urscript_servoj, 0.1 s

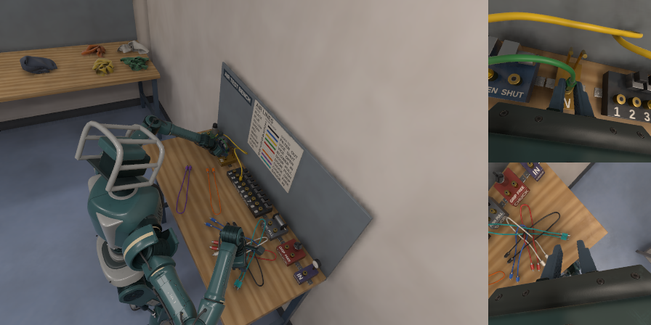R joints 135 89 -110 132 -90 103 -106, 337 -380 288, 26 -16 -95, -54 -84 0, 27. L joints 86 48 -113 70 -114 26 -138, 675 364 82, 69 -2 -72, -3 -100 0, 16. Torso joints 463. Base. Camera -42 -755 1344, 44 56 -70, 85 -51 13
servoj([2.3587, 1.5499, -1.9279, 2.3113, -1.5694, 1.8008, -1.8528]) # right
rq_move(193) # right
servoj([1.5082, 0.8444, -1.9694, 1.2270, -1.9822, 0.4593, -2.4158]) # left
rq_move(218) # left
set_torso([0.463])
set_base([0.000, 0.000, 0.0000])

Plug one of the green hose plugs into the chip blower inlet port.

servoj([1.5009, 0.8389, -1.9694, 1.2156, -1.9798, 0.4525, -2.4194]) # left
rq_move(255) # left
